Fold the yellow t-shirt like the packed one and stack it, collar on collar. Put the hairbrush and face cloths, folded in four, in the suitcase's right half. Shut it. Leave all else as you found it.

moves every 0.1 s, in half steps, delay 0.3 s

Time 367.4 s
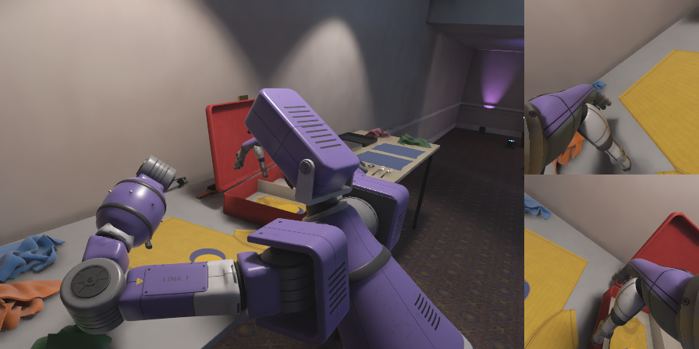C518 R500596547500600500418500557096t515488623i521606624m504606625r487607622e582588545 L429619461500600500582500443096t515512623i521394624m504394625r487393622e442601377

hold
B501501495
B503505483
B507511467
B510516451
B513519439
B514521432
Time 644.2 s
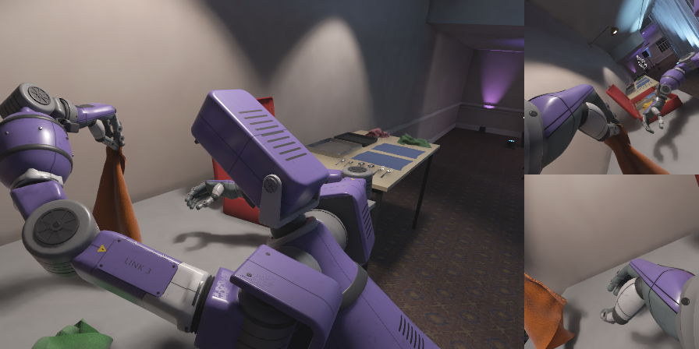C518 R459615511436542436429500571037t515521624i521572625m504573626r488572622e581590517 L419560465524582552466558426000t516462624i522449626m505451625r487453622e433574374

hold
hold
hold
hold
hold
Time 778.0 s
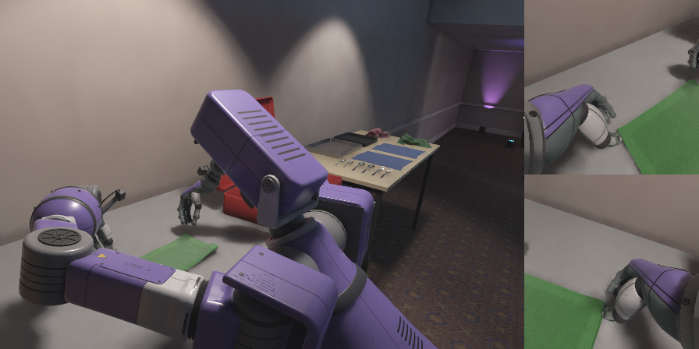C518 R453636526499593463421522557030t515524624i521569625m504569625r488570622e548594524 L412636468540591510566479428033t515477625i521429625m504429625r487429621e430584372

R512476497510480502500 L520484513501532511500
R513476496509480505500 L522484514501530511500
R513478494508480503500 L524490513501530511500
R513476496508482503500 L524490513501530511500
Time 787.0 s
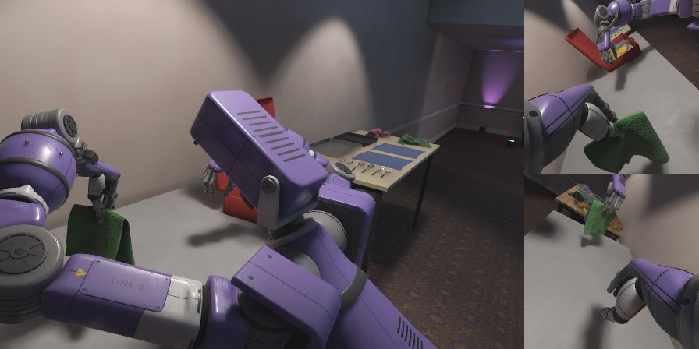C518 R477607516493600496413492451030t515524624i521569625m504569625r488570622e566590522 L422591434500600501469501405002t514465624i522447626m502449626r487453622e431573348

L477498435500492500500e513508454
L482498446498492501500e514504460
L488498461
L492500479500498500500
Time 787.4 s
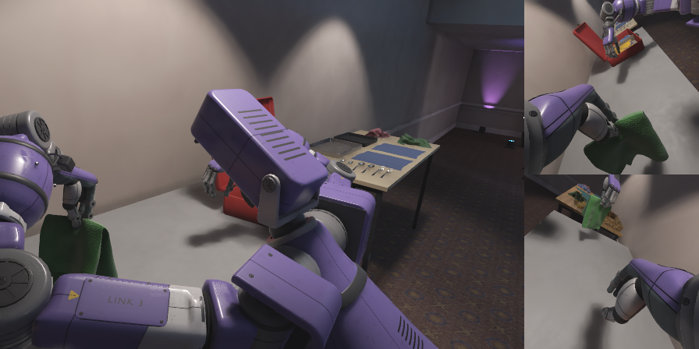C518 R477607516493600496413492451030t515524624i521569625m504569625r488570622e567590522 L416590419500600501476501403002t514465624i522447626m502449626r487453622e434575336

R500502500 L496502491499498498500
hold
L500498500
hold
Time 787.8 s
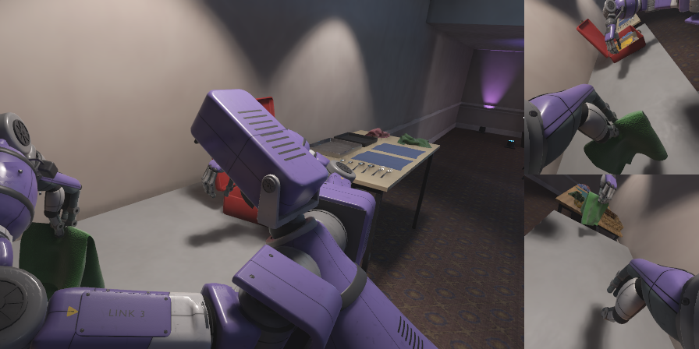C518 R477607516493600496413492451030t515524624i521569625m504569625r488570622e566590522 L413589410500600500480500402002t514465624i522447626m502449626r487453622e436576330

hold
hold
hold
hold
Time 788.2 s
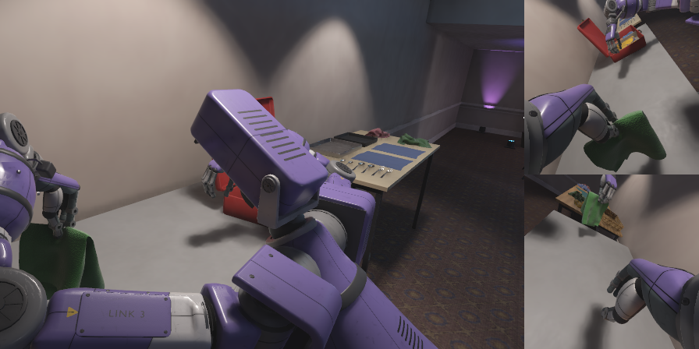C518 R477607516493600496413492451030t515524624i521569625m504569625r488570622e567590522 L413589410500600500481500402002t514465624i522447626m502449626r487453622e436575330

hold
hold
B500498500
B500496499
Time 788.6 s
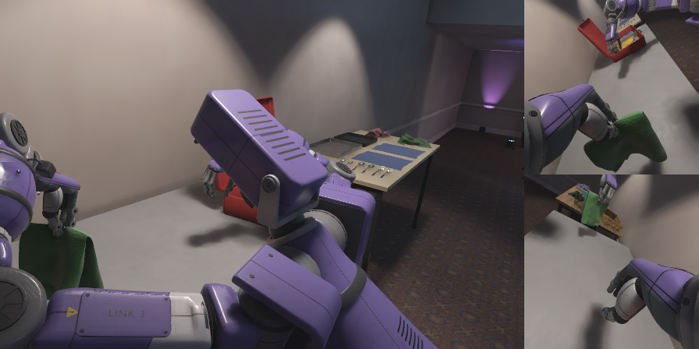C518 R477607516493600496413492451030t515524624i521569625m504569625r488570622e567590522 L413589410500600500481500402002t514465624i522447626m502449626r487453622e436575330

B500495499
B500493498
B500491498
B500489497
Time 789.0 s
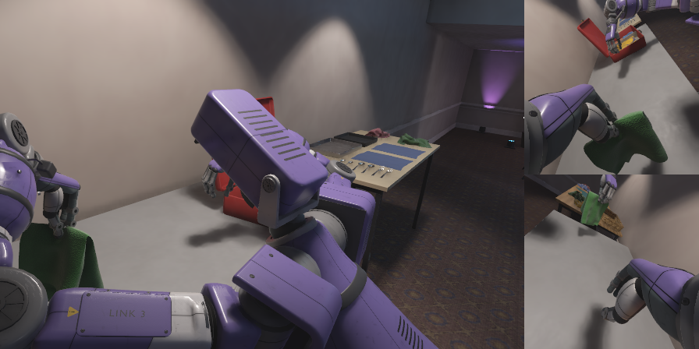C518 R478607517493600496413492451030t515524624i521569625m504569625r488570622e567590522 L413589410500600500480500402002t514465624i522447626m502449626r487453622e436575331

B500487497
B501485497
B501483497
B500482496
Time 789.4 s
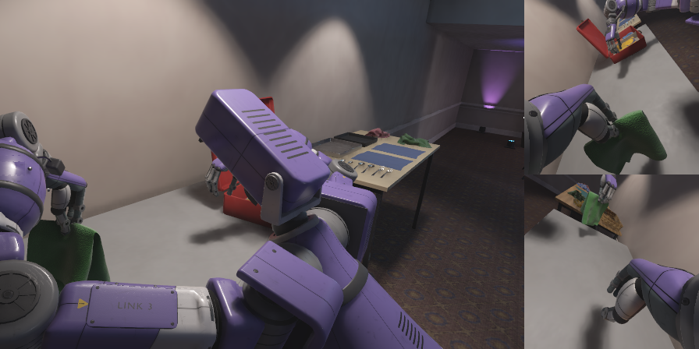C518 R480607521493600496413492451030t515524624i521569625m504569625r488570622e569590526 L415589415500600500480500402002t514465624i522447626m502449626r487453622e437575334

B500480495
B500478495
B500477495
B500476495
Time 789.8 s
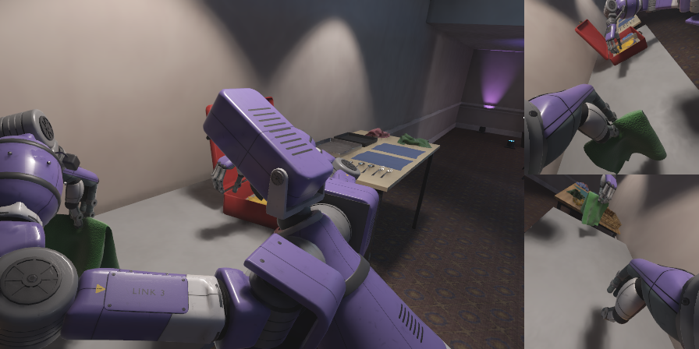C518 R484607528493600496413492452030t515524624i521569625m504569625r488570622e573590532 L418590422500600500479500402002t514465624i522447626m502449626r487453622e439575342

B501474494
B501472494
B500471493
B500470493
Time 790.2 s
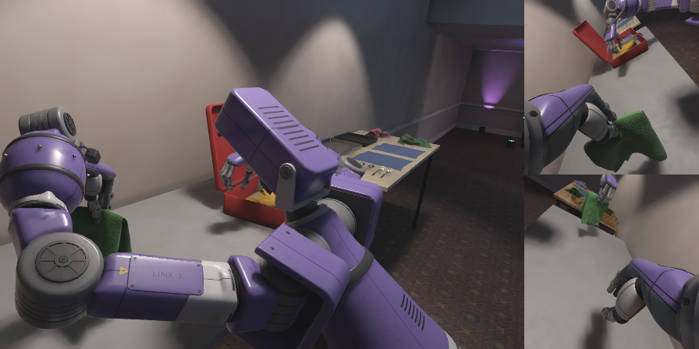C518 R490607537493600496412492454030t515524624i521569625m504569625r488570622e580590540 L422589433500600500477500403002t514465624i522447626m502449626r487453622e443575352

B500468493
B501467493
B501465492
B501465492
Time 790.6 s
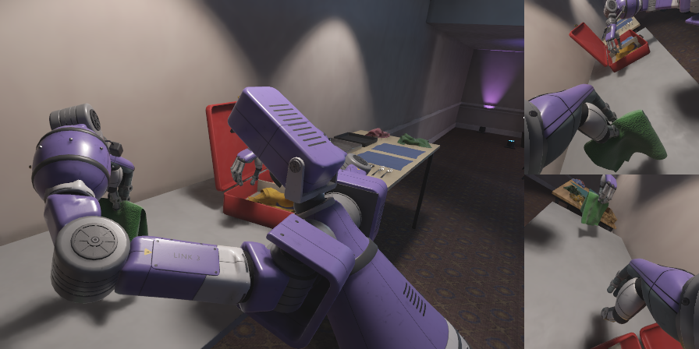C518 R498607550493600496411492455030t515524624i521569625m504569625r488570622e588590550 L428589446500600500475500403002t514465624i522447626m502449626r487453622e447575365

B500463492
B500462492
B500462491
B500461491
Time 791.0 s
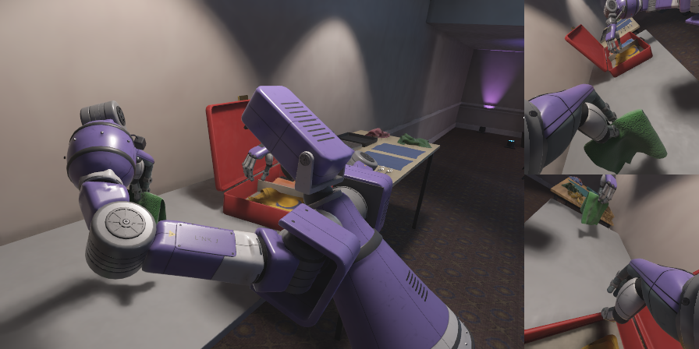C518 R508607564493600497410492457030t515524624i521569625m504569625r488570622e597590563 L435589462500600500473500404002t514465624i522447626m502449626r487453622e452575381

B501460491
B501460491
B501460491
B500459491
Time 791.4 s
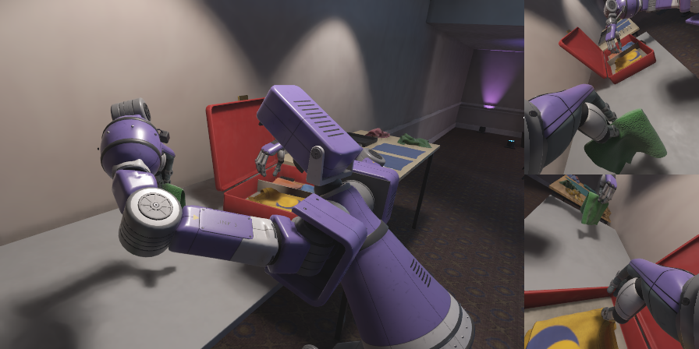C518 R519607579492600497409492460030t515524624i521569625m504569625r488570622e608590576 L444589480500600500471500404002t514465624i522447626m502449626r487453622e459575398

B500458491
B500458491
B501457491
B501457490
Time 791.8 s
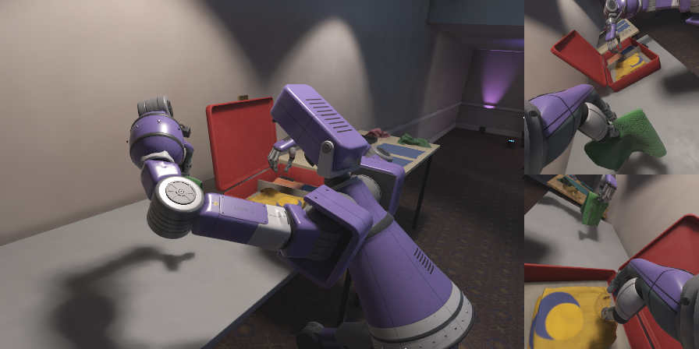C518 R531607596492600497408492462030t515524624i521569625m504569625r488570622e620590590 L454590498500600500468500405002t514465624i522447626m502449626r487453622e466575416

B500459490
B500458491
B500458491
B501458491
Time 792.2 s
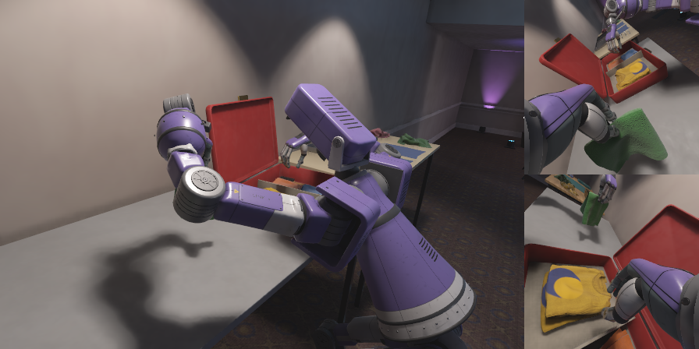C518 R544607613492600497407492465030t515524624i521569625m504569625r488570622e633590604 L464589517500600500466500406002t514465624i522447626m502449626r487453622e474575434

B501458490
B500460491
B500460491
B500460491
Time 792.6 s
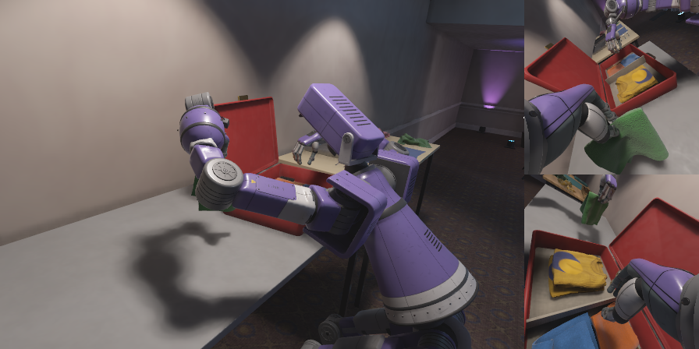C518 R558607629492600497406492467030t515524624i521569625m504569625r488570622e647590618 L475589535500600500463500407002t514465624i522447626m502449626r487453622e483575453

B501461491
B501462492
B501463492
B500464492
